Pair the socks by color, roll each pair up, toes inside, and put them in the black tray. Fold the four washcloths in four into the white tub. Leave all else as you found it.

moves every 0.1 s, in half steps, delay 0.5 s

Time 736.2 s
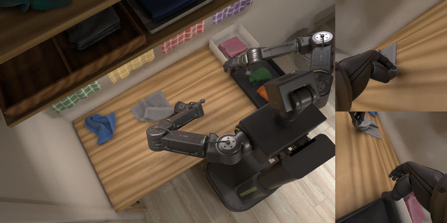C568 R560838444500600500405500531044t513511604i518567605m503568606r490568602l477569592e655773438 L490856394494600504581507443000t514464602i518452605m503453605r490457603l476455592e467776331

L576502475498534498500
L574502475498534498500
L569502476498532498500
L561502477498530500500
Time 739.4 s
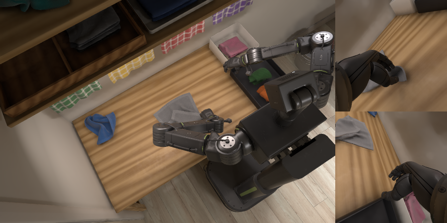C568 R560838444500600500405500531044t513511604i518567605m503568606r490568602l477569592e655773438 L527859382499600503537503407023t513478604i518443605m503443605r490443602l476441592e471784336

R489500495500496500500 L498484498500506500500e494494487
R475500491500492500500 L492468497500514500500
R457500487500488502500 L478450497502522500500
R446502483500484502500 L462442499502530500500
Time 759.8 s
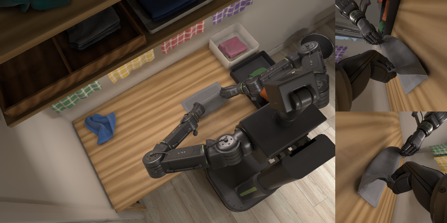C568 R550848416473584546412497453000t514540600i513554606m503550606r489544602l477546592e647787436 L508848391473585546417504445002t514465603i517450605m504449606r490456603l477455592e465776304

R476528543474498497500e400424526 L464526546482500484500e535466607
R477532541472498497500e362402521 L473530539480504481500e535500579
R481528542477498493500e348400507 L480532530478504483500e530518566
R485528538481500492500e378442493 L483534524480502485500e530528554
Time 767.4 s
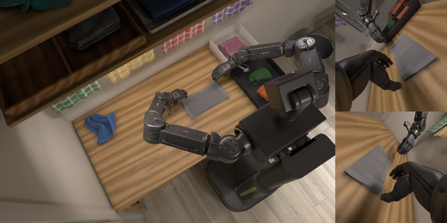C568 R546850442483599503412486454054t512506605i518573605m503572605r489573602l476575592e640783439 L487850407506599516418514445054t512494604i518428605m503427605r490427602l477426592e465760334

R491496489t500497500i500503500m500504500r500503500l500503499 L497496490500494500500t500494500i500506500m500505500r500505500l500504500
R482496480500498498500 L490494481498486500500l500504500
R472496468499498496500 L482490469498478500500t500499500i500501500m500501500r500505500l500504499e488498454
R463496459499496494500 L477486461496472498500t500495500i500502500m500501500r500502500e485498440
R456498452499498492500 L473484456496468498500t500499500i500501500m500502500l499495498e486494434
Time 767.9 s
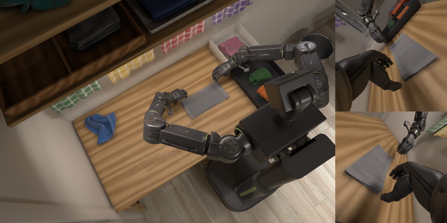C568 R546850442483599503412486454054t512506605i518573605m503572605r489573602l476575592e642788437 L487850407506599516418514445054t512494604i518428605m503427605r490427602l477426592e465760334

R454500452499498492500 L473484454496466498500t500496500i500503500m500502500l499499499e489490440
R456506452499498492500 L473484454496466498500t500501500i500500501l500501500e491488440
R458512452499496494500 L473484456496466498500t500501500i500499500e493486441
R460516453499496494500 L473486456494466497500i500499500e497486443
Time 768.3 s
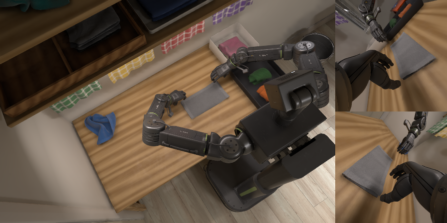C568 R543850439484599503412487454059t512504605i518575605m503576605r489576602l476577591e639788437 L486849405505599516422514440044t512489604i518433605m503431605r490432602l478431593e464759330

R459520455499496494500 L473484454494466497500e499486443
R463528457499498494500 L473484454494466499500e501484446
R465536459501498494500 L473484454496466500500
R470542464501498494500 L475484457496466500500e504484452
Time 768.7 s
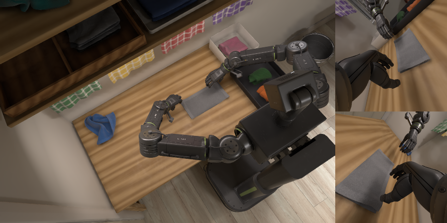C568 R536850431489599502412491453060t512503605i518575605m503576605r489576602l476577591e631788438 L481847397504599514435513425040t512487604i518434605m503433605r490433602l477430591e462758319

R476546469501498494500 L475484457496466498500e507492444
R481548473499498494500 L475484457494466497500e510502437
R486546480499498494500 L475484457494466497500
R492540485 L475486459496468498500
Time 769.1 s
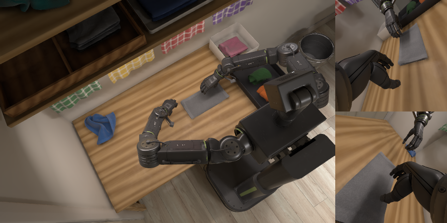C568 R528854423493600501413494450060t512503605i518575605m503576605r489576602l476577591e622791437 L475844389502599512453512413042t512488604i518433605m503433605r490433602l477431592e462755308

R495530489500498496500 L478486463496470500500
R499518494e487508490 L484490470496476500500e514522449
Rm501500500e493502495 L489492476496482500500e513522459
Rt501501500 L492494485498488500500
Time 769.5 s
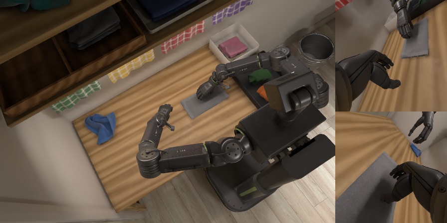C568 R524862417497600500414498449060t512503605i518575605m503576605r489576602l476577591e614795433 L471842381501599510472510405042t512488604i518433605m503433605r490433602l477431592e463753298

hold
hold
Rt501504500i500497500m500497500r500497500l500495501
Rt501507500i500496500m500498500r500493500l500493501
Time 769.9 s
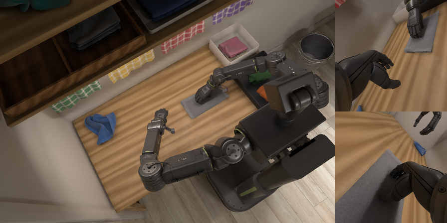C568 R522868415500600500414500449060t512502604i518575605m503575605r489576602l476577591e610797431 L467839374501600508489508401042t512488604i518433605m503433605r490433602l477431592e466756287

Rt501521499i500489500m500495500r500493500
Rt502533495i500482499m500491500r500494500l500496500
Rt503534492i500480497m500488499r500494500l500496500
Rt502525491i500481496m500487498r500491500l500492500
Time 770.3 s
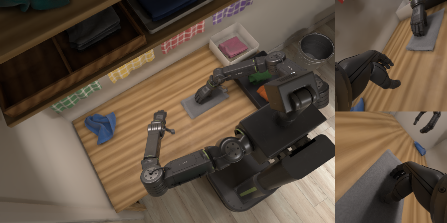C568 R522868415500600500414500449060t512502604i518574605m503575605r489576602l476577591e610797431 L465839373501600507495507400042t512488604i518433605m503433605r490433602l477431592e467759283

Rt501508498i500488498m500490499r500489500l500489500
Rt499497503i500494500m500494501r500490500l500489500
R506502501t499495503i500496500l501494500
Rt499491503i500501500m500501501r500499500l501500500
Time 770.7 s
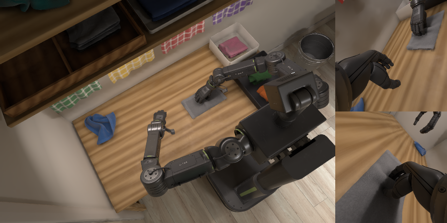C568 R522868415500600500414500448036t513519604i518566605m503570605r489569602l476570592e610797431 L465839372501600507495507400042t512488604i518433605m503433605r490433602l477431592e467759283

Rt499486503i500506501m500504501r500504500l500505500
Rt499485503i500507501r500506500l500506500
Rt499487502i500507501m500504501r500505500
Rt499489502i500507501m500504501r500504500
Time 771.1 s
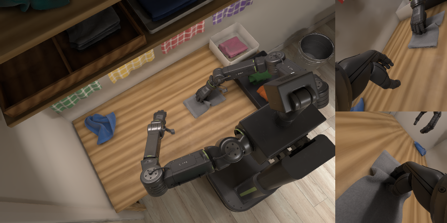C568 R522868415500600500414500448007t514535601i518554604m503556604r489556602l476557592e610797431 L465839373501600507495507400042t512488604i518433605m503433605r490433602l477431592e467759283

Rt499491501i500506501
Ri500505501m501503501
Rt500503501i500497501m500497501r500495500l500495500
Rt500504500
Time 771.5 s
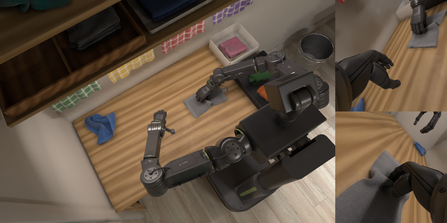C568 R522868415500600500414500449022t513523603i518557605m503558604r489560602l477561592e610797431 L465839373501600507495507400042t512488604i518433605m503433605r490433602l477431592e467758283

Rt500503500i500499500m500498500r500494500
Rt501515497i500492498m500496499r500493500l500495500
Rt502525492i500487496m500493498
Rt503527489i499485495m500493497
Rt503523489i499486495m500493498r500497500l500497500
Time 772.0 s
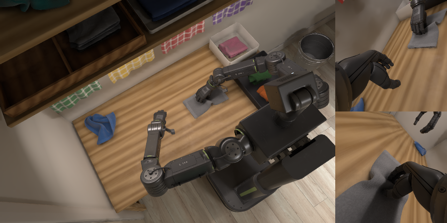C568 R522868415500600500414500448029t512518605i518559605m503560605r490561602l477561592e610797431 L465839373501600507495507400042t512488604i518433605m503433605r490433602l477431592e467758283

Rt503520490i499486495m501493498
Rt503520490r500498500l500498500
Rt503521489i500485494m500493498r500497500l500498500
Ri500484494m500493498l500497500
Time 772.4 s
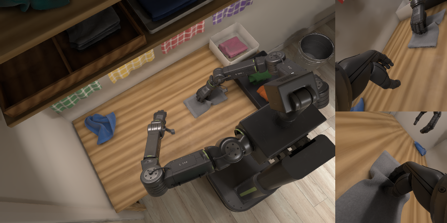C568 R522868415500600500414500448010t513531602i518552604m503555604r489553602l477555592e610797431 L465839373501600507495507400042t512488604i518433605m503433605r490433602l477431592e467759283

Rt504521489m500492498r500497499
Rt504522488i500483494r500497499l500498500
hold
Rt503523487i499482493m501492497r500497500l500498500
Rt503524487m500492497
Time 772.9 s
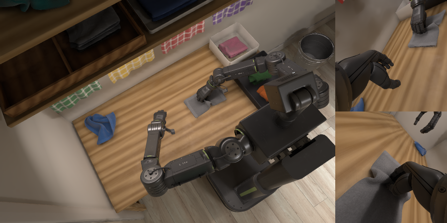C568 R522868415500600500414500448003t513536601i517551604m504552604r489550603l477551592e610797431 L465839373501600507495507400042t512488604i518433605m503433605r490433602l477431592e467759283

hold
R506502499m500492497r500498500
R506496499m501492497l500499500
R504488499t502525487
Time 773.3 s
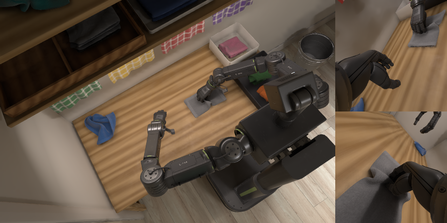C568 R522868415500600500414500448002t514535602i519550605m503551604r489548602l477549592e610797431 L465839373501600507495507400042t512488604i518433605m503433605r490433602l477431592e467759283

R504476500i495483493r500498499
R504464500t502525486i495482492m500491496l500499500
R504458500i498480492
R502456498
R502456498t504525486r500499500
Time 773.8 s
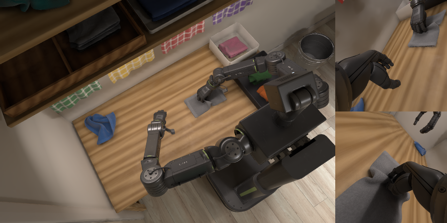C568 R522867415500600500414500449001t515535602i521549605m503549604r489546603l477547592e610797431 L465839373501600507495507400042t512488604i518433605m503433605r490433602l477431592e467759283

R502458500r500498500l501499500
R502460500i503479491
R502464498t505526485
R502468498m501491496
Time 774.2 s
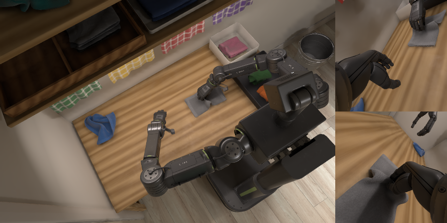C568 R522863415500600500414500449001t512536602i515551605m503548604r489544602l476546592e611795433 L465839373501600507495507400042t512488604i518433605m503433605r490433602l477431592e467759283

R502476498
R502486500
hold
hold
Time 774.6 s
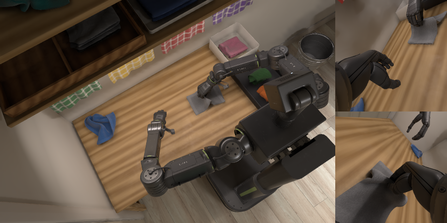C568 R522855415500600500414500448001t512536602i514550606m503548604r489543602l477545592e612791435 L465839373501600507495507400042t512488604i518433605m503433605r490433602l477431592e467759283

hold
R504490499
R504482500500502500500
R504472502
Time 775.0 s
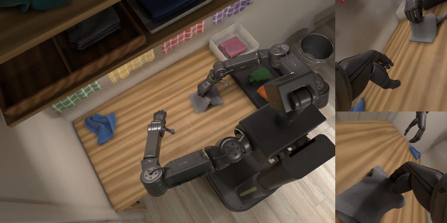C568 R522851415500600500414500448001t513536602i516550606m502548605r489543602l477544592e612789436 L465839373501600507495507400042t512488604i518433605m503433605r490433602l477431592e467759283

R504466502500504500500
R501460504
R504460502500504500500
R503458504500504500500
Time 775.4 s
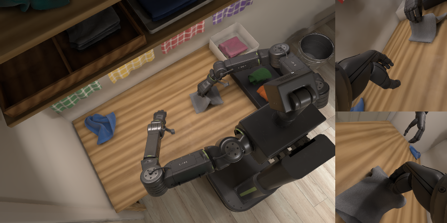C568 R522851415500600500414500448001t513536602i516550606m502548605r489543602l477544592e612789436 L465839373501600507495507400042t512488604i518433605m503433605r490433602l477431592e467759283

R503460504
R503462504500504500500
R504466502500504500500
R502470500
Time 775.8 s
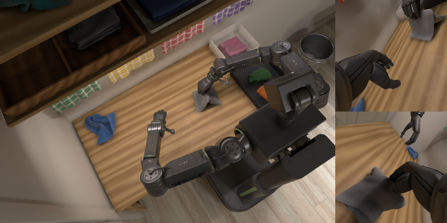C568 R522844416500600500413500450001t513536602i516550606m502548605r489543602l477544592e613787437 L465839373501600507495507400042t512488604i518433605m503433605r490433602l477431592e467759283

R502478500
R502486500
hold
hold
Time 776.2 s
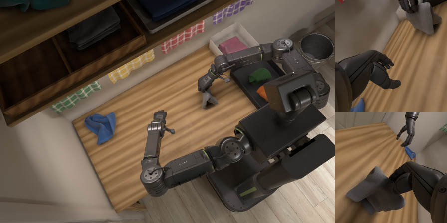C568 R522838417500600500412500452001t513536602i516550606m502548605r489543602l477544592e614783439 L465839373501600507495507400042t512488604i518433605m503433605r490433602l477431592e467759283

hold
hold
hold
hold
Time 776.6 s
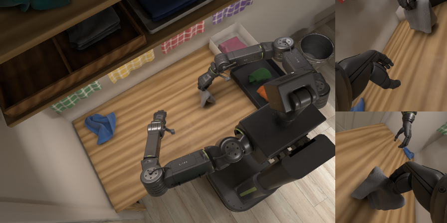C568 R522834417500600500412501453001t513536602i516550606m502548605r489543602l477544592e615782439 L465839373501600507495507400042t512488604i518433605m503433605r490433602l477431592e467759283

hold
hold
hold
hold
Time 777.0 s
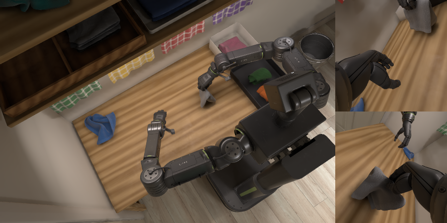C568 R522834417500600500412501453001t513536602i516550606m502548605r489543602l477544592e615781439 L465839373501600507495507400042t512488604i518433605m503433605r490433602l477431592e467759283

hold
hold
hold
R504498500497502506500
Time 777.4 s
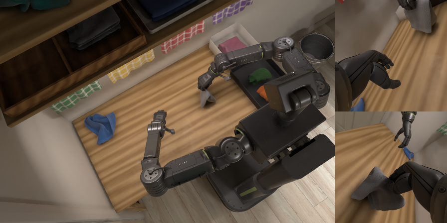C568 R522834417500600500412501453001t513536602i516550606m502548605r489543602l477544592e615781439 L465839373501600507495507400042t512488604i518433605m503433605r490433602l477431592e467759283

R504496500495502511500
R506496501492502517500
R506496501491502521500
R506496501489504525500e535518496
R506496503489504525500l500499500
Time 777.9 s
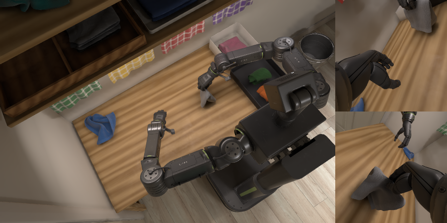C568 R522834417500600500412500453001t513536602i516550606m502548605r489543602l477544592e615781439 L465839373501600507495507400042t512488604i518433605m503433605r490433602l477431592e467759283

R506496503489504525500
R508498501489504525500
R508498503489504527500
R508498503487502527500
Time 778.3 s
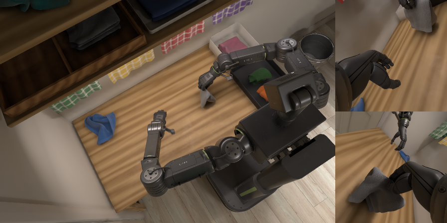C568 R522834417490599496412489454001t513536602i516550606m502548605r489543602l477544592e619784439 L465839373501600507495507400042t512488604i518433605m503433605r490433602l477431592e467759283

R508498503487502527500
R506500501489504525500
R506500501491508523500
R506498503494514519500
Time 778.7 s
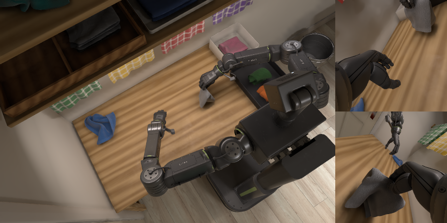C568 R522833418475596489413473458000t513536602i516550606m502549605r489543602l477544592e625787438 L465839373501600507495507400042t512488604i518433605m503433605r490433602l477431592e467758283

R508498503494518517500
R508498503496522516500
R509500505496524514500
R509500507496524514500
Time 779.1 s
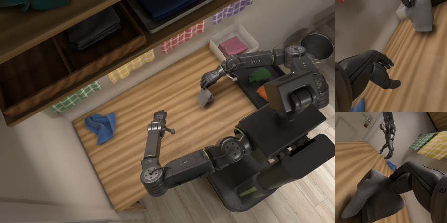C568 R523833418462591483418459461000t513537602i516551606m502549605r489543602l477543592e631793435 L465839373501600507495507400042t512488604i518433605m503433605r490433602l477431592e467758283

R509498509496524514500e524510489
R511498509498524514500e525526477
R511498507498524514500e527546461
R511498507496524514500e525564445
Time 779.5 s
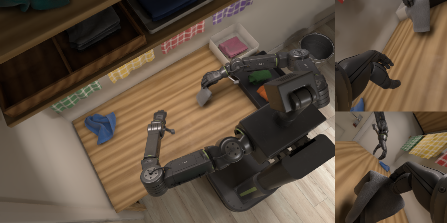C568 R523833419450585484419448473000t512537602i516551606m502549605r489543602l477543592e636797433 L465839373501600507495507400042t512488604i518433605m503433605r490433602l477431592e467758283

R511496509497524508500e519576430
R511496511498526502500e510580419
R512494516499526496500e500576415
R514494518499528492500e492568416
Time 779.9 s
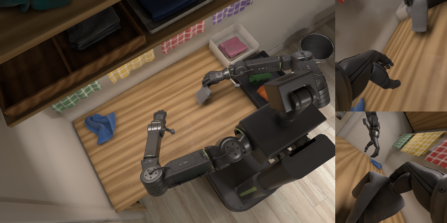C568 R524833421442581491421441486000t512537602i516551606m502549605r489543602l477543592e640799431 L465839373501600507495507400042t512488604i518433605m503433605r490433602l477431592e467758283

R516492520499526490500e486560422
R518490520499526488500e479552425
R517488522499526488500e471548428
R519486523499526488500e464542429
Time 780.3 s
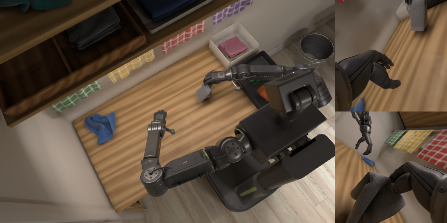C568 R525832423438578498422438498000t512537602i516551606m502549605r489543602l477543592e644810420 L465839373501600507495507400042t512488604i518433605m503433605r490433602l477431592e467758283

R517486522499524490500e462536435
R518488520499522490500e463530443
R516490516499518492500e467522456
R513492512499514494500e474516467
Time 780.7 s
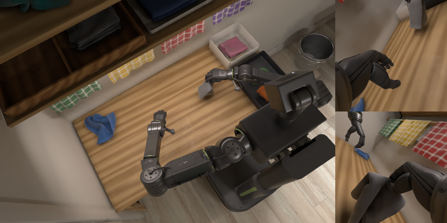C568 R528831427443582506419443511000t511537602i516550606m502549605r489543602l477543592e643821407 L465839373501600507495507400042t512488604i518433605m503433605r490433602l477431592e467758283

R509492507500510496500
hold
hold
hold
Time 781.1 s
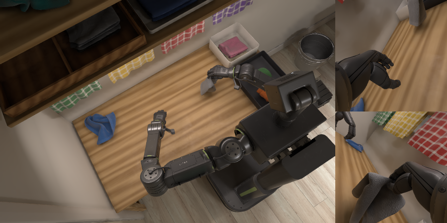C568 R531829431450586513417448523000t511537602i516550606m502549605r489543602l477543592e637828395 L465839373501600507495507400042t512488604i518433605m503433605r490433602l477431592e467758283

hold
hold
hold
hold
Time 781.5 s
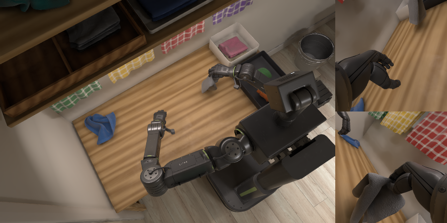C568 R532828433453587516418450527000t511537602i516550606m502549605r489543602l477543592e634830391 L465839373501600507495507400042t512488604i518433605m503433605r490433602l477431592e467758283

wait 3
R502500498500494500500
R502502496500486500500e505496511
R504502497500478500500e504494515
R504502497500474502500e500494516
R504502497500470502500e500494518
R505502495500468500500
R505502495500468500500
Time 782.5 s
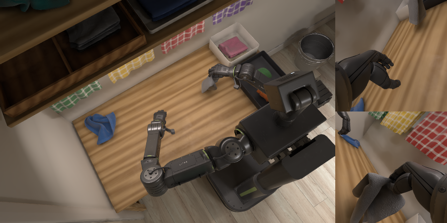C568 R532828432453587516417450527000t511537602i516550606m502549605r489543602l477543592e634830391 L465839373501600507495507400042t512488604i518433605m503433605r490433602l477431592e467758283

R504502497500468500500
R504502497500468502500
R504502497500468500500
R505504495500468500500e503478543
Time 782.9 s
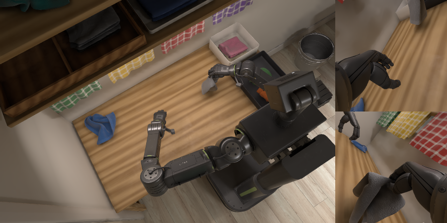C568 R532829432451587509414450514000t511537602i516550606m502549605r489543602l477543592e635829394 L465839373501600507495507400042t512488604i518433605m503433605r490433602l477431592e467758283

R505502495500468500500
R505502495498470500500
R504502497498472500500
R502502496500478500500
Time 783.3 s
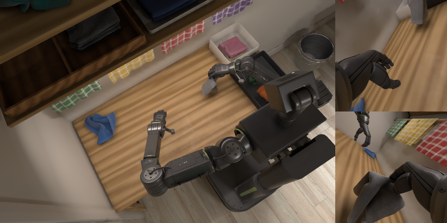C568 R532829431450587499413450497000t512537602i516550606m502549605r489543602l477543592e636826400 L465839373501600507495507400042t512488604i518433605m503433605r490433602l477431592e467758283

R502500498500482502500
hold
hold
hold
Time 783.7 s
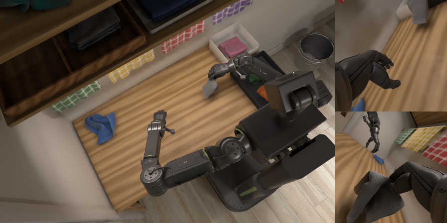C568 R532830430451587491415450482000t512537602i516550606m502548605r489543602l477543592e636822407 L465839373501600507495507400042t512488604i518433605m503433605r490433602l477431592e467758283

hold
hold
hold
hold
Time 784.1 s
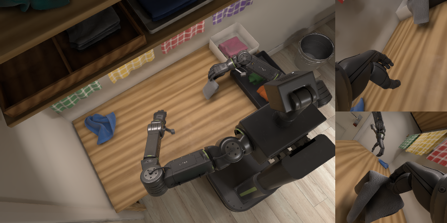C568 R533831429453587483418450471000t513537602i516551606m502548605r489543602l477543592e634821409 L465839373501600507495507400042t512488604i518433605m503433605r490433602l477431592e467758283

Re503494506
R502498498e524472535
Re542444566
Re550422585
